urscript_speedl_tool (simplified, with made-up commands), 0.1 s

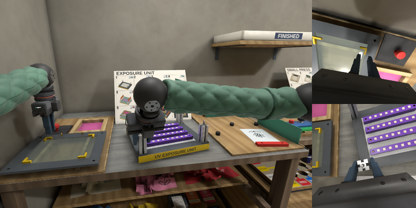R -48 276 517, -16 86 48, 95 0 32, 36. L -413 280 609, -1 100 0, -17 0 99, 20. Base. Camera 353, 0 28 96, 100 0 0

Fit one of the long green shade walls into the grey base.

right: speedl(in_tool([0.102, -0.001, -0.182, 0.00, 0.00, 0.00]), a=5)
right: rq_move(172)
left: speedl(in_tool([0.000, 0.000, 0.000, 0.00, 0.00, 0.00]), a=5)
left: rq_move(208)
set_base([0.000, 0.000, 0.00])
